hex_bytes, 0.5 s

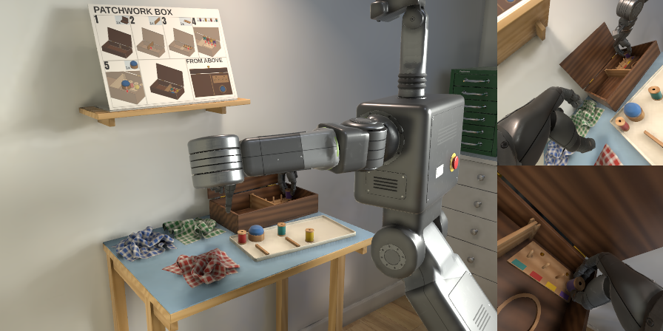R 150 547 1656, 11 99 8, -59 0 81, 21, tips 16 29 125, 24 65 126, 7 64 125, -10 42 57, -22 41 52. L -74 432 1243, -6 94 33, 18 34 -92, 73, tips 15 -2 125, 24 -90 126, 6 -91 125, -10 -40 66, -21 -39 60. Base. Camera 604, 0 26 97, 100 2 0

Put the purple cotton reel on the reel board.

80C80482E800800800F148008008008008008008008008008008008008008008008008008008008008003C9800800800800800800800800800800800800800800800800800800
